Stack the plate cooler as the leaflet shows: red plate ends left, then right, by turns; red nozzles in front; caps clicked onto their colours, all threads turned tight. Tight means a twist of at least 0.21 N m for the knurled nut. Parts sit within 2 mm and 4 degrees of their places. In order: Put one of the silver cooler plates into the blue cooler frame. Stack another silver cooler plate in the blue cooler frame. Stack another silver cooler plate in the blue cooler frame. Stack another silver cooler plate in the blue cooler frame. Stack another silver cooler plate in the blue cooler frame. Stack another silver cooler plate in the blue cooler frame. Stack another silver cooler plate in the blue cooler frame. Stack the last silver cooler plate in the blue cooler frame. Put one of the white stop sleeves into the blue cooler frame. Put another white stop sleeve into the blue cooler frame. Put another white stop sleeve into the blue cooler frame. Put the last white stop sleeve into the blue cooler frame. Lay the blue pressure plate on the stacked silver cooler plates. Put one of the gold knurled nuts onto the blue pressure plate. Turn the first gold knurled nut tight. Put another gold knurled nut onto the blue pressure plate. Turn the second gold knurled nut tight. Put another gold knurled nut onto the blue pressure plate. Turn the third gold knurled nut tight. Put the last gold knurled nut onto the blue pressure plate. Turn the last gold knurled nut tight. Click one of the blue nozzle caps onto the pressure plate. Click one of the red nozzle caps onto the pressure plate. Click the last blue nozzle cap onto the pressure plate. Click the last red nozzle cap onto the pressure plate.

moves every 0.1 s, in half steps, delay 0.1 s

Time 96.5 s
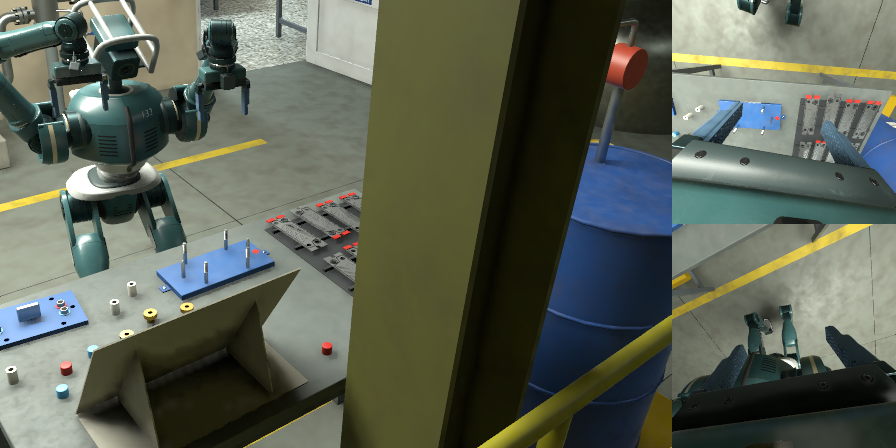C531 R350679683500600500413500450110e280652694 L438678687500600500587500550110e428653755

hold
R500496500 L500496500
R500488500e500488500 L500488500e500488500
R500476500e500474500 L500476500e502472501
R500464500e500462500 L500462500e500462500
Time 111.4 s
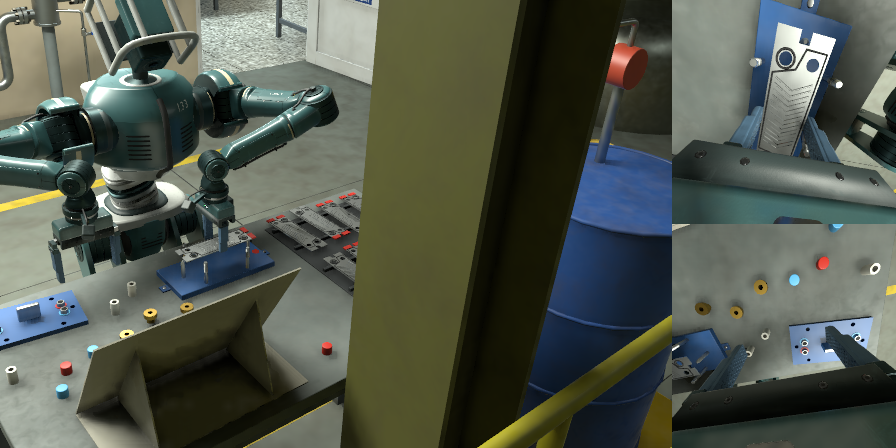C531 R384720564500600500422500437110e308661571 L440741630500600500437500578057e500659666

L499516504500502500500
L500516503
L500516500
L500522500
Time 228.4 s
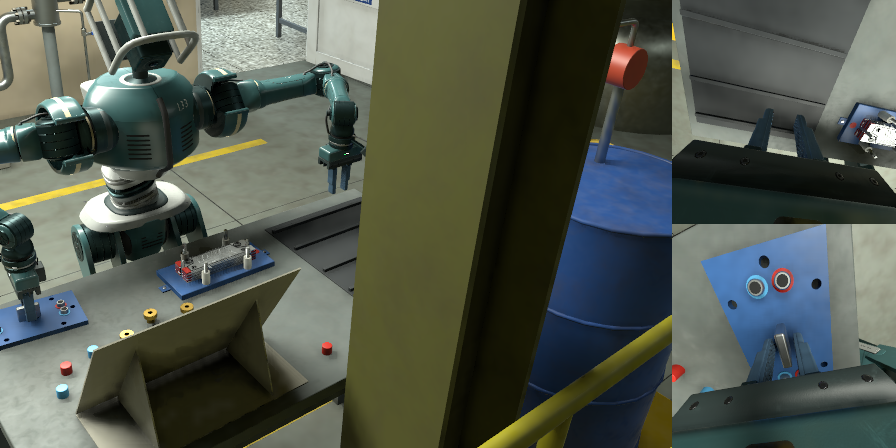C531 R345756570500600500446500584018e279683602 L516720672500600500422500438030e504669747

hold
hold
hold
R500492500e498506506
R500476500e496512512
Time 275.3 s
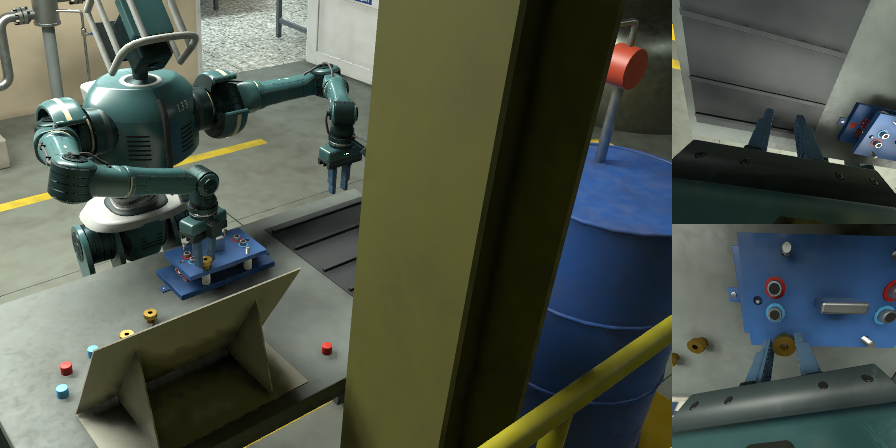C531 R437742612500600500560500580029e381666566 L516720672500600500421500438030e504670747

hold
R500500500500508500490
R500500500500518500500
R500500500500530500500
R501500498500540500500
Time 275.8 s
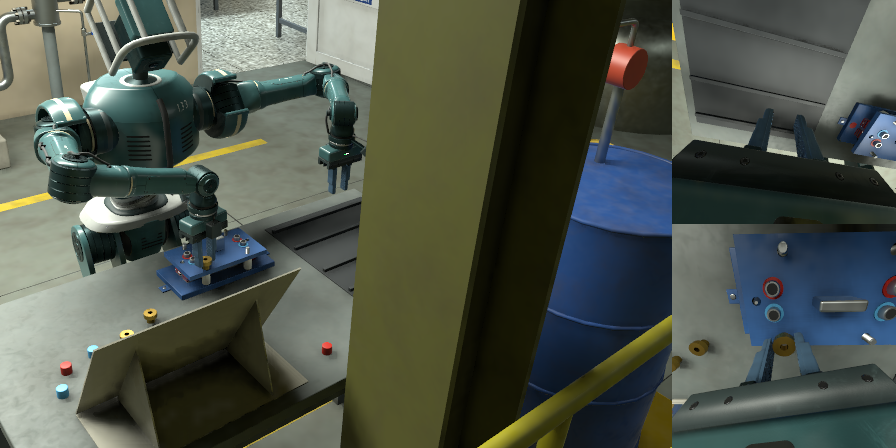C531 R437742612500600500569500573029e381666566 L516720672500600500422500438030e504670747

R501500498500542500500
R500498500500540500500
R500498500500530500500
R500498500500518500500
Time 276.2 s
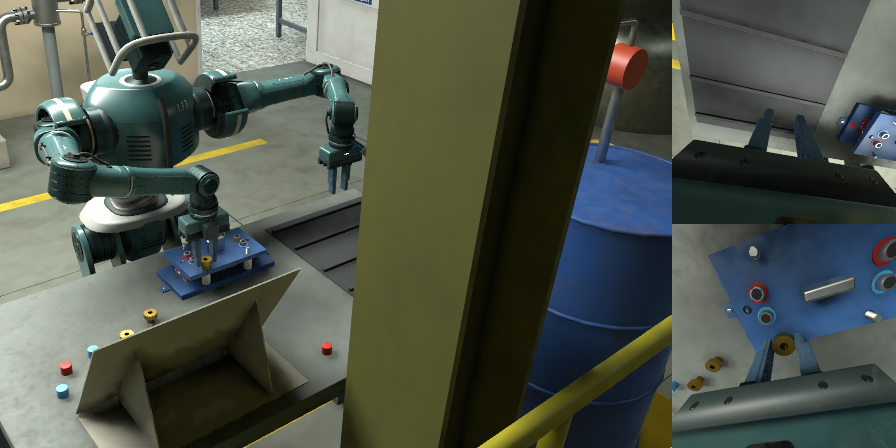C531 R437742612500600500586500552029e381666566 L516720672500600500422500438030e504670747

R500498500500510500500
hold
hold
hold
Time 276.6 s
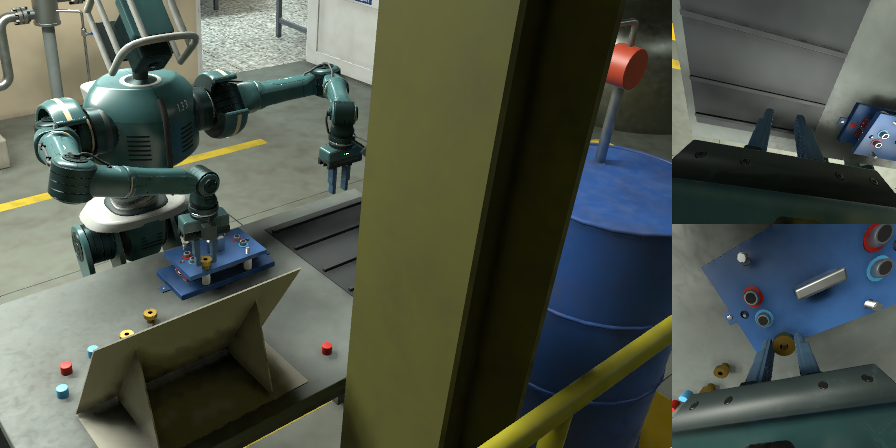C531 R437742612500600500588500548029e381666566 L516720672500600500421500438030e504670747

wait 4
R500498500500508500500
R499498502500518500500
R497498500498526499500
R497498500498528499500
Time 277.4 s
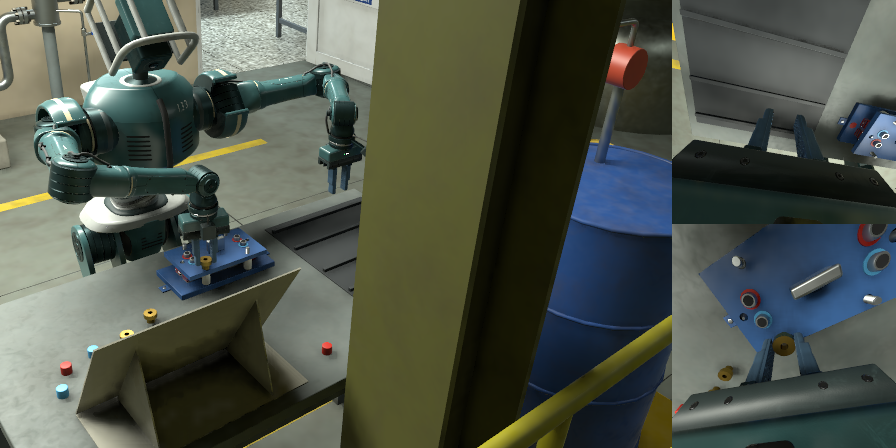C531 R437742613500600500593500536029e381666566 L516720672500600500422500438030e504670747

R498498499500522500500
hold
hold
R498498499500504500511
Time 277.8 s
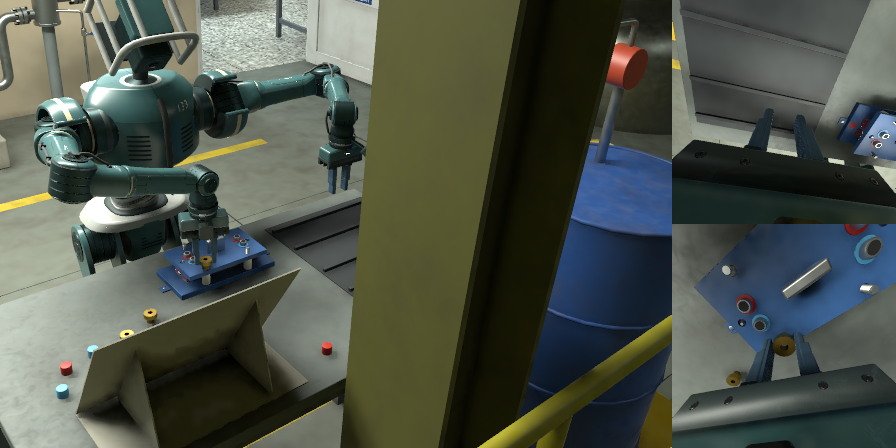C531 R437742613500600500595500530029e381666566 L516720672500600500422500438030e504670747

hold
hold
hold
R500498500
R500484500
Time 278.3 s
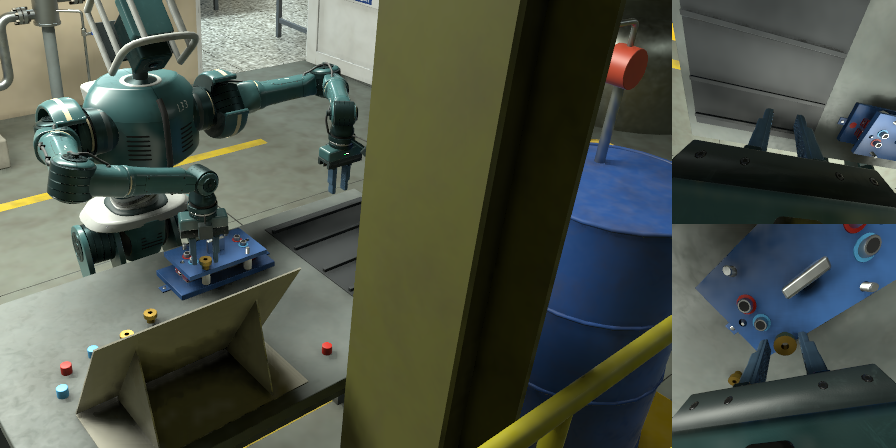C531 R437742612500600500596500529040e380665566 L516720672500600500421500438030e504670747

R498468499
R497456495500494500500
R490452487500486500500
R479472472500468500500e462482490
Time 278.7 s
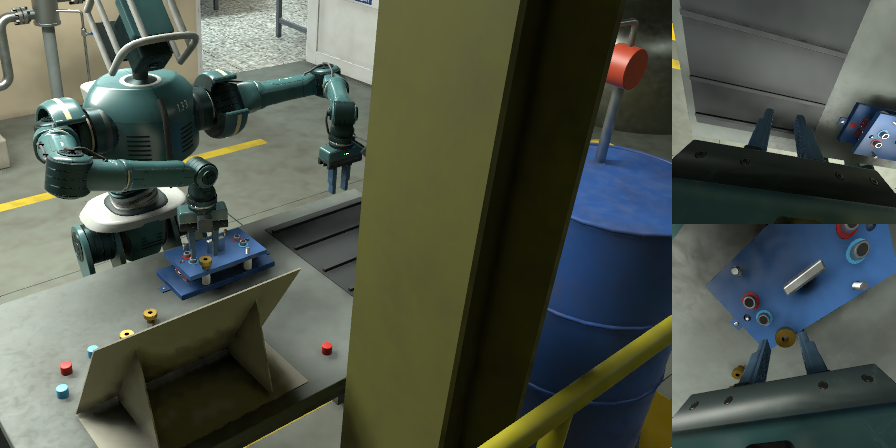C531 R436734612500600500595500532040e377661565 L516720672500600500422500438030e504670747

R464498458499450502500
R453514444500432503500
R446520433500420503516
R443524428500414500500
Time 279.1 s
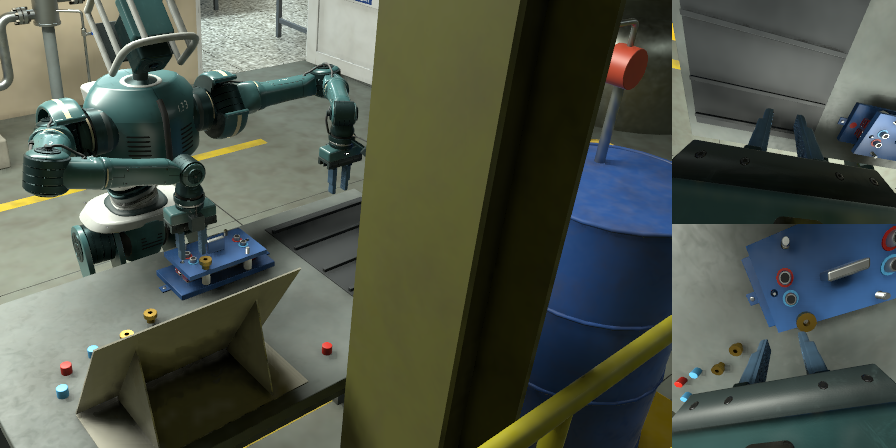C531 R426735599500600500568500574045e363663560 L516720672500600500422500438030e504670747

R440524428500412500500
R442522429499414502500e417512494
R447520436499420502500
R458518447499436502500
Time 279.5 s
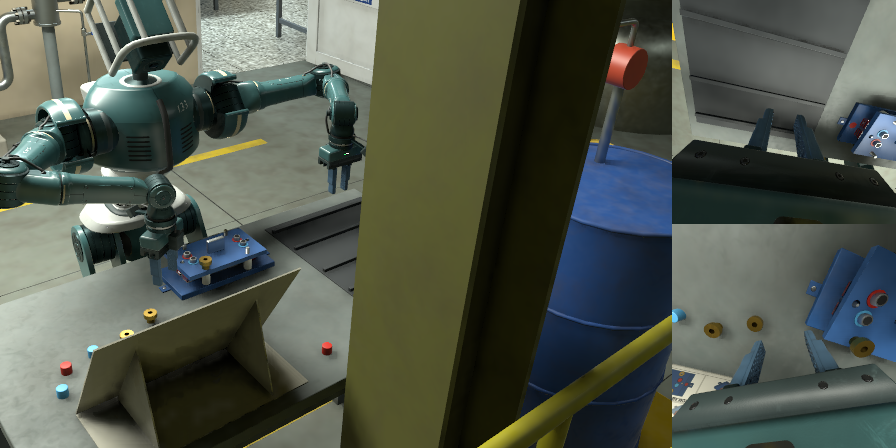C531 R415739585500600500517500599056e344667559 L516720672500600500422500438030e504670747

R469518462499454502500
R484516479500474500500
R494516492500488500500
R498512496
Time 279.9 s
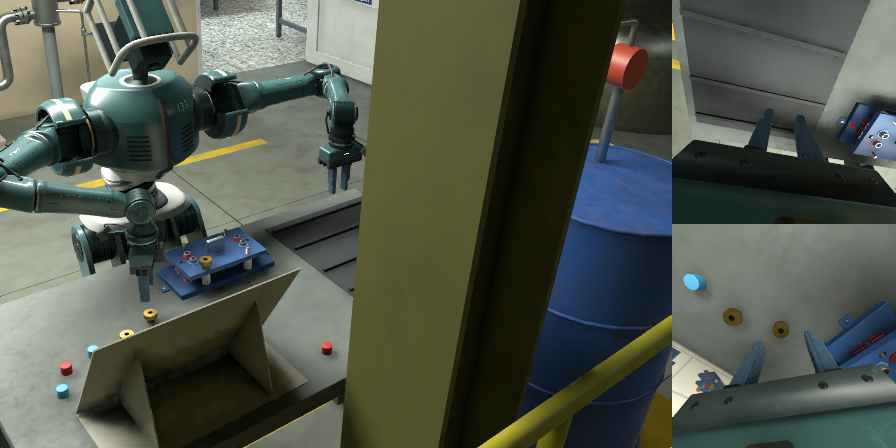C531 R410743578500600500487500599056e338669559 L516720672500600500422500438030e504670747

R500506500
R500502500
hold
hold
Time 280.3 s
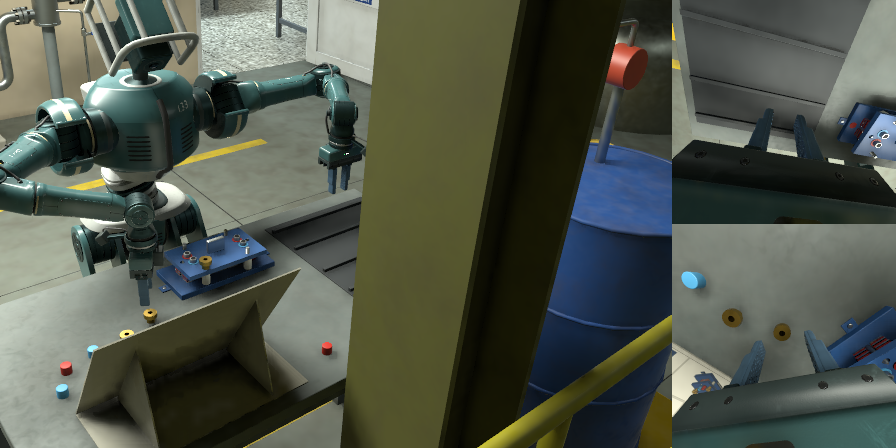C531 R409744578500600500487500599056e338670559 L516720672500600500421500438030e504670747

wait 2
R503508500500500500488
R504516498500498500500
R505528497
R507534495500498500500
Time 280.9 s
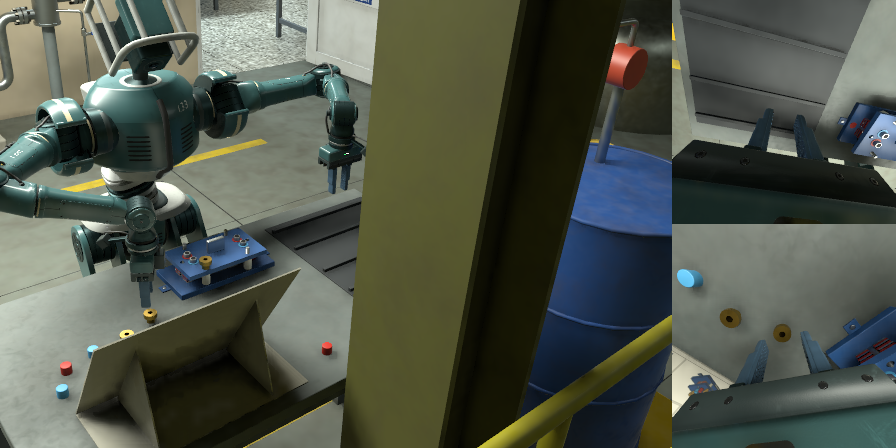C531 R410749577500600500486500599044e340671559 L516720672500600500421500438030e504670747

R507532498
R504528498500498500500
R500528500
R500528500
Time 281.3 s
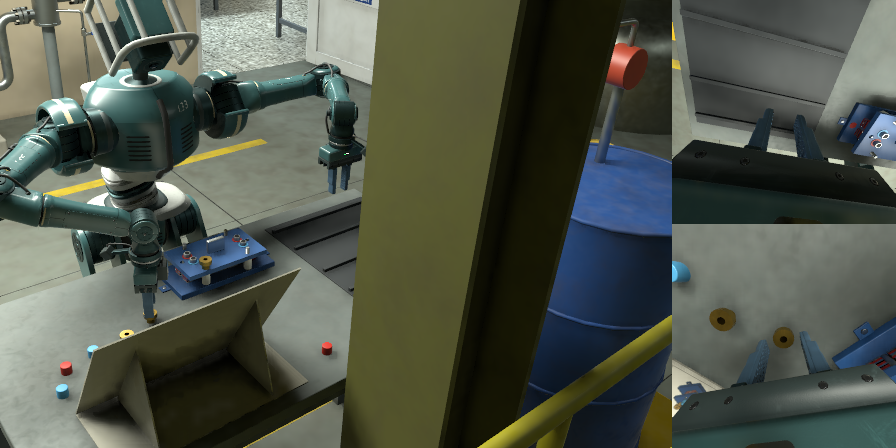C531 R411755577500600500484500599044e342674558 L516720672500600500421500438030e504670747

R500520500e506502499
R500512500
hold
hold
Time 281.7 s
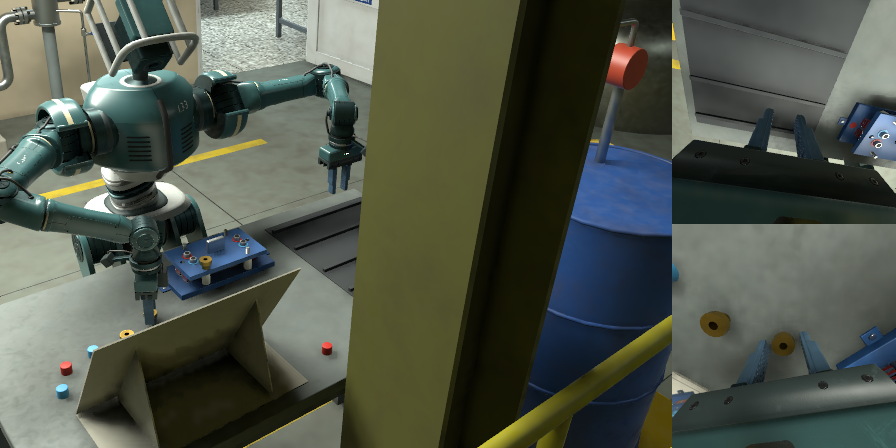C531 R411758577500600500484500599044e343675558 L516720672500600500422500438030e504670747

hold
R500500500500500500480
hold
hold
hold
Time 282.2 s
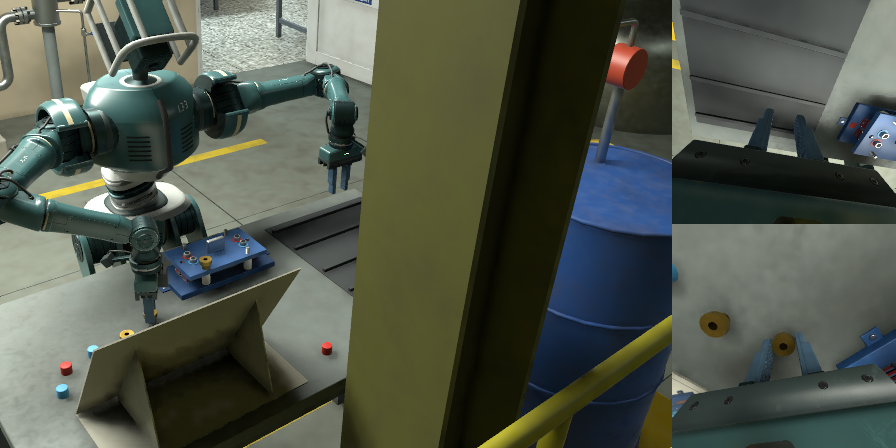C531 R411758577500600500484500599029e343675558 L516720672500600500422500438030e504670747

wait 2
R500492500
R500476500
R500450500
R500422500
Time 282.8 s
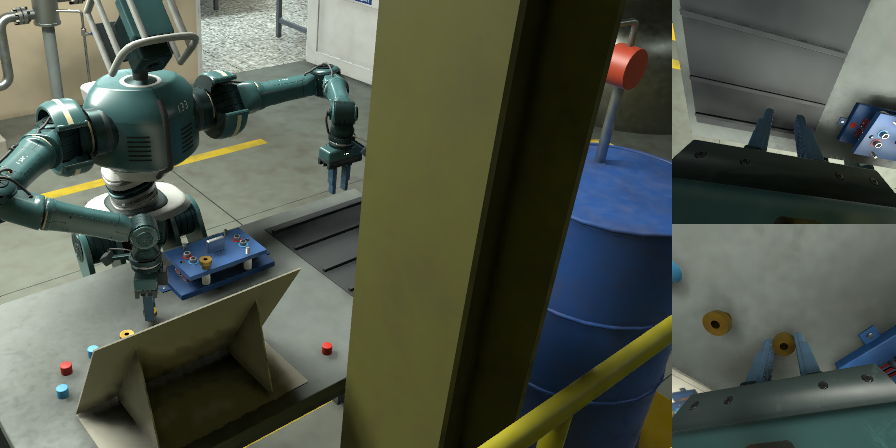C531 R411752577500600500484500599029e341673558 L516720672500600500422500438030e504670747

R500406503
R503402505500496500500
R515418517500484500500e509458505
R530442532500468503500
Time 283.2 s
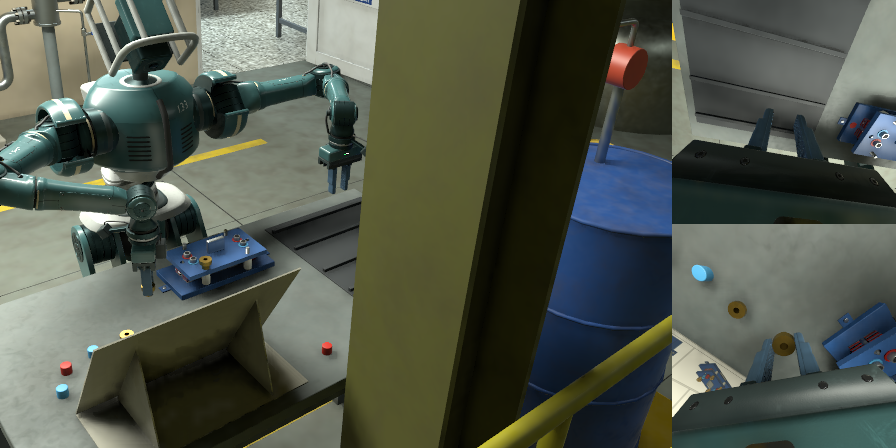C531 R412732579500600500479500598029e340664559 L516720672500600500421500438030e504670747

R549470550499450502500
R567488567500432500500
R576498580500420500500
R581500587500416500500
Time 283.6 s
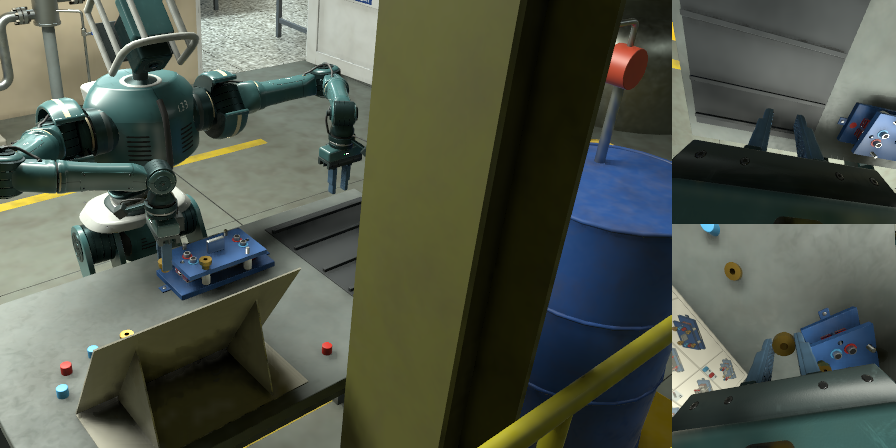C531 R426728593499600500435500576029e359661560 L516720672500600500421500438030e504670747

R581502587500416500500e613500525
R583500588500414500500e613500535
R581500587500414500500e607506543
R581500587501414498500e600508551
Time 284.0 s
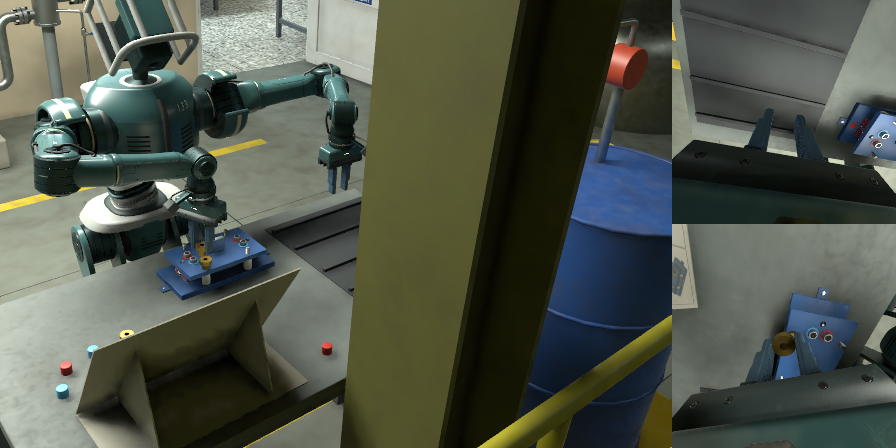C531 R443728613499600499402499521029e384662568 L516720672500600500421500438030e504670747

R576500580501418498500
R568500571500428500500
R553506556500444500500
R535512536500462500500
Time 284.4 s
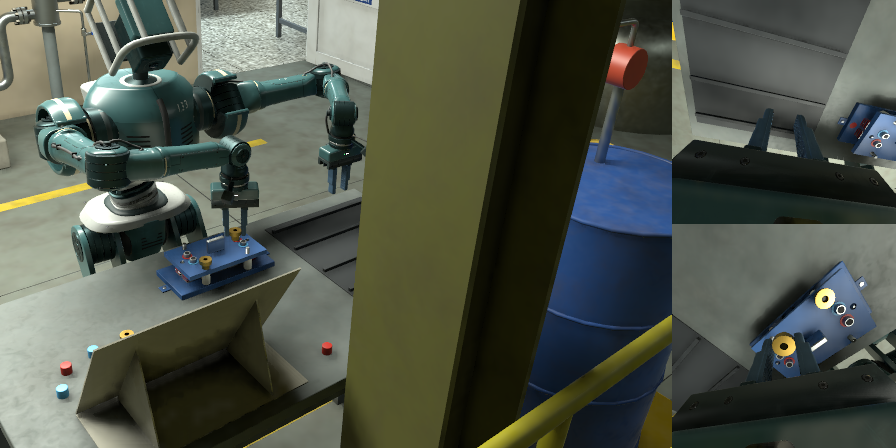C531 R457728627499600500404499472029e401664579 L516720672500600500421500438030e504670747

R519516518501480498500
R508516506
R502512501
R498506499
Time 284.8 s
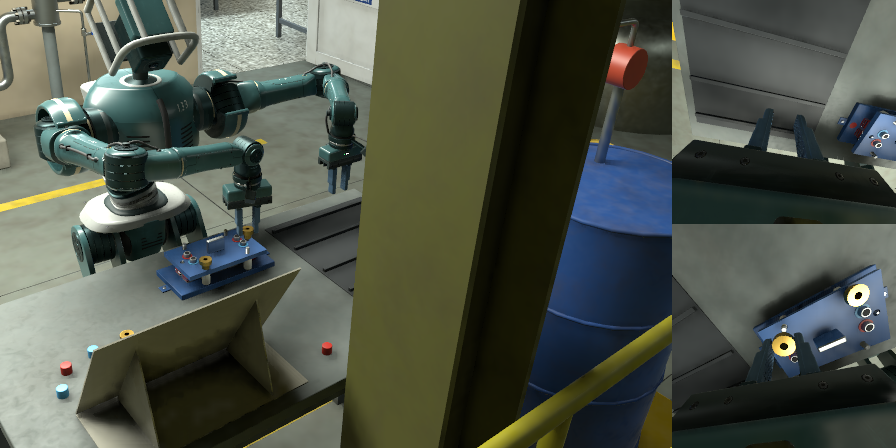C531 R460732631500600500409500459029e404666582 L516720672500600500421500438030e504670747

hold
hold
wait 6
R500502500
hold
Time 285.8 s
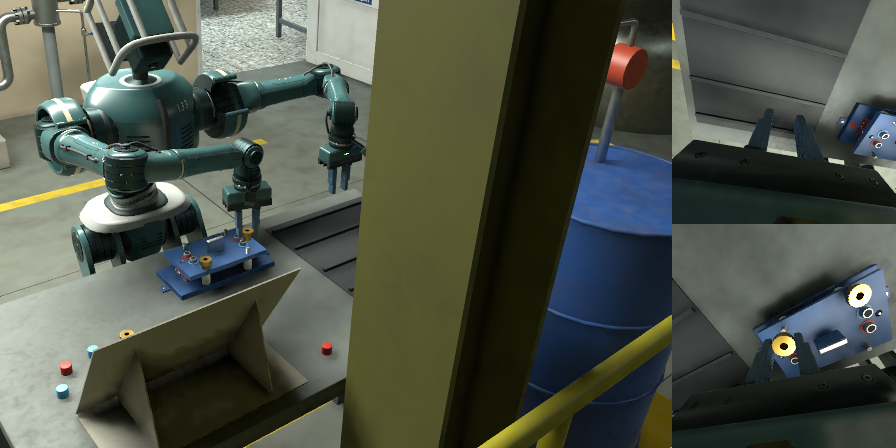C531 R460732631500600500408500460029e403667581 L516720672500600500422500438030e504670747

hold
hold
R502506501
R502512501
R500520503
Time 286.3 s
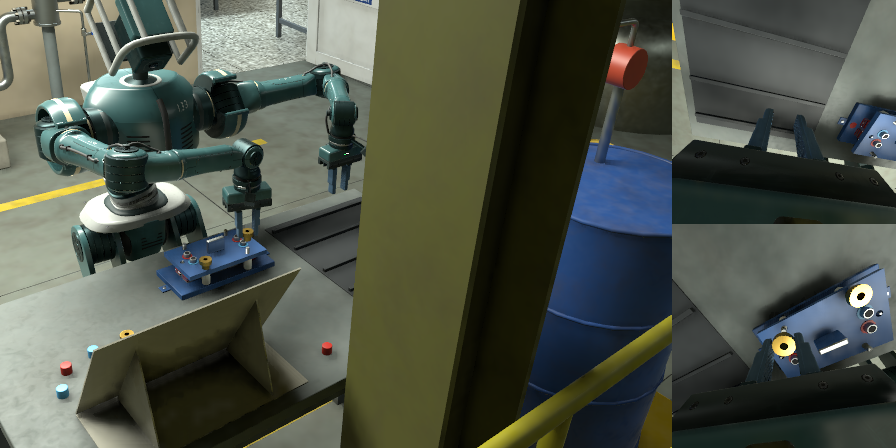C531 R460734631500600500409500460029e404667582 L516720672500600500422500438030e504670747

R499524502
R499522502
R500520500
R500518500
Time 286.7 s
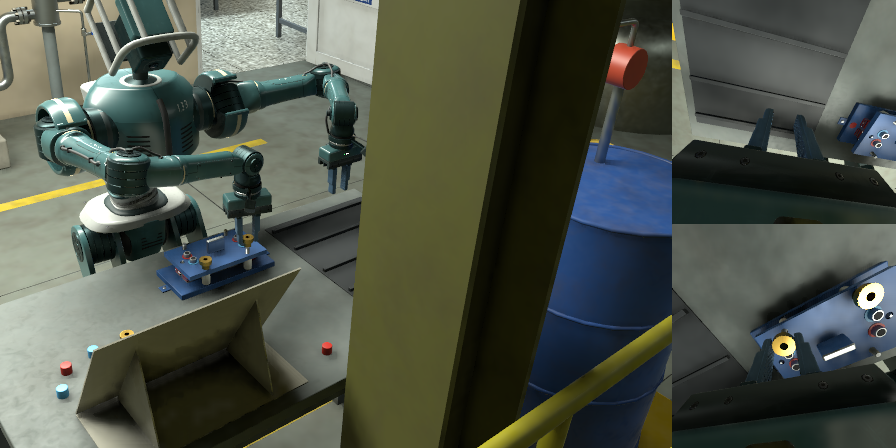C531 R460738632500600500408500460029e404670582 L516720672500600500421500438030e504670747

R500514500
R500508500
R500506500
hold
